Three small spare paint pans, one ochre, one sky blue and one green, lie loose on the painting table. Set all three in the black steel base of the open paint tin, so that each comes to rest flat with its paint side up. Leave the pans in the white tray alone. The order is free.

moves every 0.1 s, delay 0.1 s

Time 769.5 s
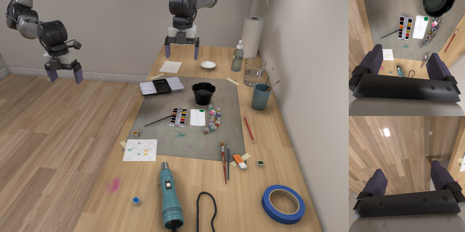C537 R392612455500600500599500486094e334570512 L503591464500600500599500486094e535546540

hold
R500503500 L500503500
R500510500e500509500 L500510500e500509500
R500518500e500518500 L500518500e500518500
R500524501e500524500 L499524501e500524500
R500523500e500523500 L500524500e500523500
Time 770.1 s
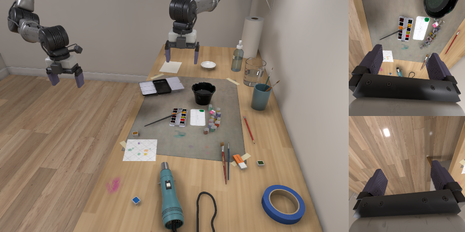C537 R392618455500600500599500486094e334576513 L503598465500600500599500486094e535552540

R500521500e500522500 L500521500e500522500
R500513499e499517499 L500513500e501516500
hold
hold
hold
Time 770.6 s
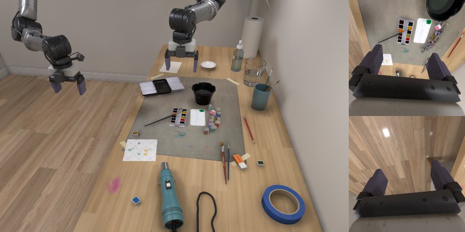C537 R392624455500600500599500486094e334583512 L503603464500600500599500486094e536558539

hold
hold
B500500501
B500500503
B501500507
B502500512
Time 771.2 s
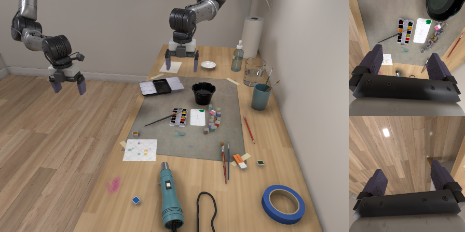C537 R393624455500600500599500487094e335583512 L503604465500600500599500487094e536558541

R500500500 B502500517
B502500522
B503500526
B505500530
B506500534
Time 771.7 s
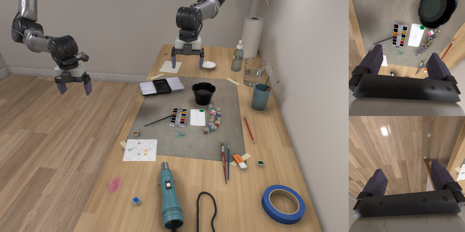C537 R401624453500600500600500494094e339583505 L510604472500600500600500494094e537558550

B506499539
B507499543
B509499547
B511498550
B512497554
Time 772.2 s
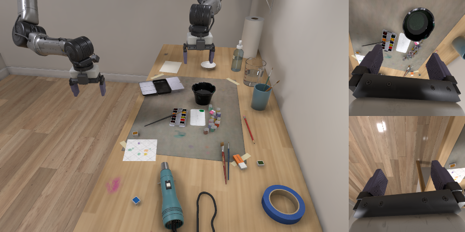C537 R417624450500600500600500509094e349583492 L523604485500600500600500509094e537558567

B514497558
B515496561
B517494564
B519493568
B521491571
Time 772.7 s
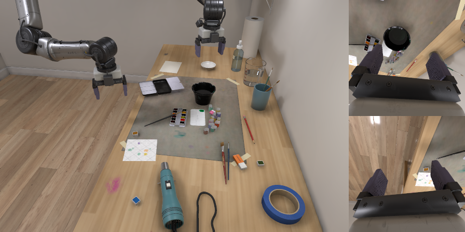C537 R439624448500600500595500530094e364583473 L535604505500600500595500530094e531558589

B522489574
B524487576
B525484579
B526481581
B526479583
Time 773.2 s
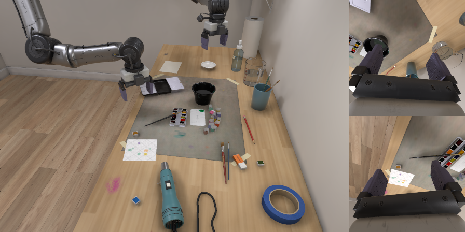C537 R465624449500600500584500555094e385583452 L542603529500600500584500555094e514558609

B527476585
B527473586
B526469588
B525467589
B524464590
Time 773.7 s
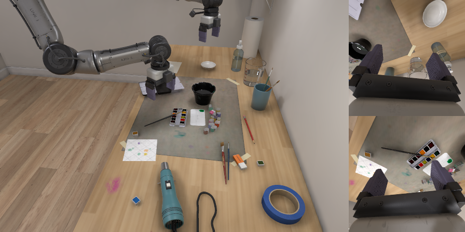C537 R487624454500600500563500578094e410583433 L535603554500600500563500578094e484558622

B522462591
B520460592
B517458593
B514457593
B512456593
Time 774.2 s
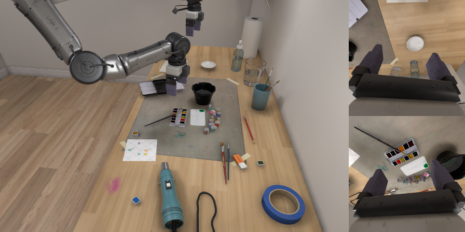C537 R500624465500600500534500594094e434583419 L514603575500600500534500594094e443558622

B509455592
B505455591
B502457590
B500458590
B497460589
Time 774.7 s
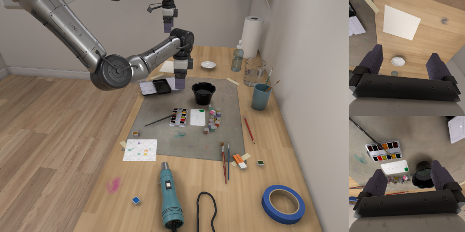C537 R502624478500600500502500600094e453583414 L479604587500600500502500600094e396558609

B494462588
B493464586
B491466584
B489469582
B488472580
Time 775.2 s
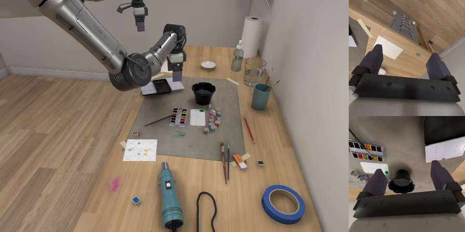C537 R494624493500600500471500596094e466583418 L438604590500600500471500596094e352558586

B488474578
B488477575
B488480572
B488483569
B488486566
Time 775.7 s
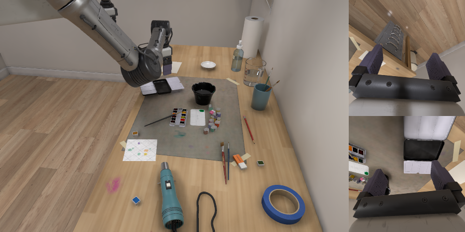C537 R477624507500600500447500585094e471583427 L398604585500600500447500585094e317558559

B489488563
B490489560
B490491556
B491493552
B493494549
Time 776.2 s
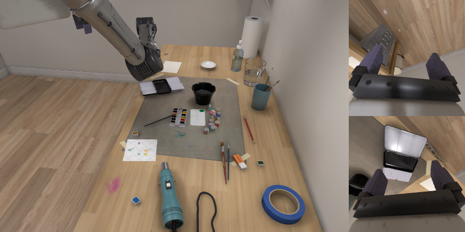C537 R460624517500600500430500571094e471583438 L366604577500600500430500571094e293558534

B494495545
B494496541
B495497536
B496497532
B497498528
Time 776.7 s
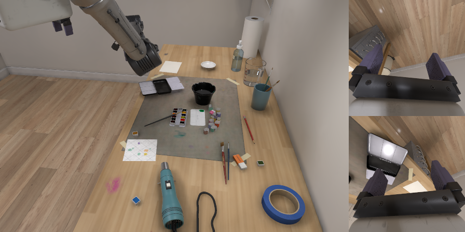C537 R446624524500600500420500560094e469583446 L344604568500600500420500560094e279558517

B497499524
B498499519
B499499515
B499499510
B499500506
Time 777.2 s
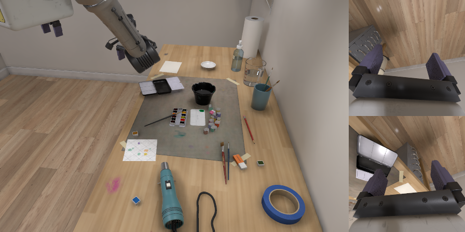C537 R439624527500600500416500554094e468583451 L334604564500600500416500554094e273558509

hold
hold
hold
hold
hold
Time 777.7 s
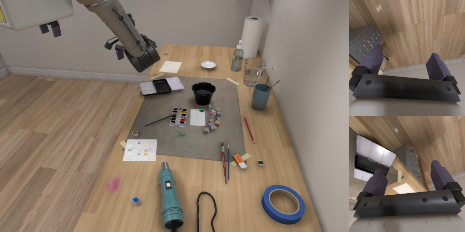C537 R439624527500600500415500553094e468583451 L333604564500600500415500553094e273558508

R502500486500497500460
R506501471500493500460
R509503456500490500460
R510503449500489500500
R510502444500488500460
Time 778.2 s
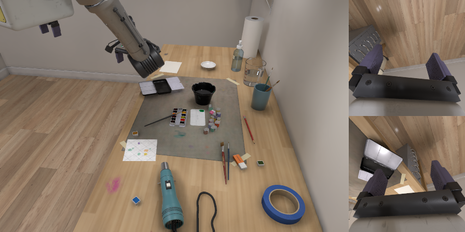C537 R441625514500600501410500544085e475586437 L333604563500600500415500553094e273558508

R511503443499487500460
R511504443499486500500
R511504444499485500500
R511504444500485500500
R511505444500485500500
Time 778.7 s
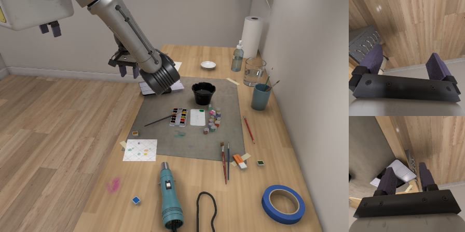C537 R447626485500600500402500521041e489585412 L333604564500600500415500553094e273558508

R511506443499484500500e527481453
R511507444499484500500
R511508444500485500500
R510510444500486500500
R510513445499487501500
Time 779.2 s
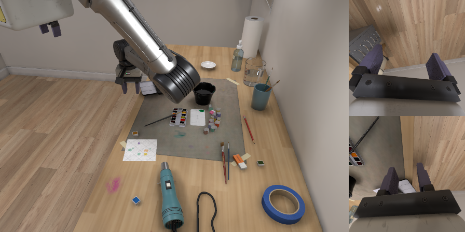C537 R453629456500600501400500493041e501573388 L333604564500600500415500553094e273558508

R511517447499488500500
R510523451500489500500
R508527455500490500500
R506527469500493500500
R504524482
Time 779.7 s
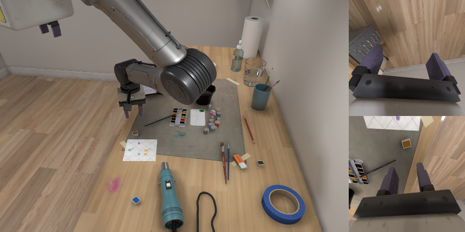C537 R458640431500600500404500473041e505562372 L333604563500600500415500553094e273558508

R501515493500499500500
R500506498
hold
hold
hold
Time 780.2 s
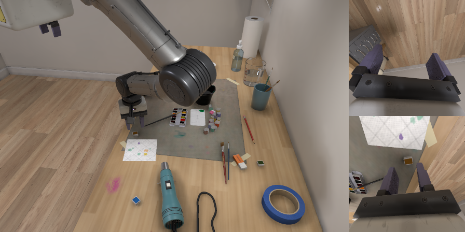C537 R458646428500600500404500472041e504563371 L333604564500600500415500553094e273558508

hold
R498507499
R497515498500499500500
R497521497
R498521499500499500500
R500517500
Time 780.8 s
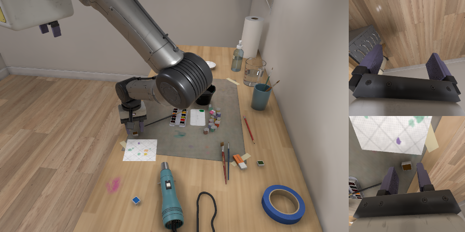C537 R458653427500600500404500471041e502566372 L333604563500600500415500553094e273558508

R500512500500500500474
R500507500
hold
R500501500
hold
